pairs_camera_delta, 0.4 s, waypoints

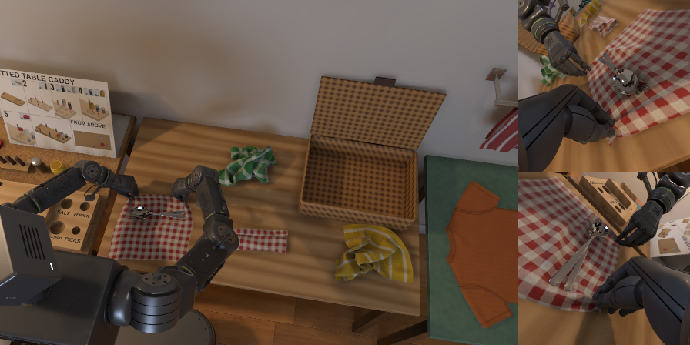R -270 94 1527, 0 45 89, -99 -12 6, 0, tips 10 37 105, 18 41 105, 1 43 106, -10 38 102, -23 40 92. L -456 85 1531, 0 45 89, -100 -1 0, 0, tips 12 -34 105, 18 -43 106, 4 -43 106, -11 -39 103, -23 -40 92. Base. Camera 1420, 1 -45 -89

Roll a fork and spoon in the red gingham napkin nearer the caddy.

R: position x=+0 y=-2 z=-17 rotation rx=+1.4 ry=+0.2 rz=+0.0 thumb thumb_x=+7 thumb_y=+33 thumb_z=-17 index index_x=-3 index_y=-18 index_z=-9 middle middle_x=+3 middle_y=-11 middle_z=-6 ring ring_x=+0 ring_y=+1 ring_z=+0 little little_x=+0 little_y=+0 little_z=+0 | L: position x=-1 y=-2 z=-16 rotation rx=+1.5 ry=+0.0 rz=+0.0 thumb thumb_x=+5 thumb_y=-33 thumb_z=-17 index index_x=-2 index_y=+18 index_z=-9 middle middle_x=+0 middle_y=+11 middle_z=-6 ring ring_x=+0 ring_y=+0 ring_z=+0 little little_x=+0 little_y=-1 little_z=+0 | base forward=+0 left=+0 turn_left=+0.0
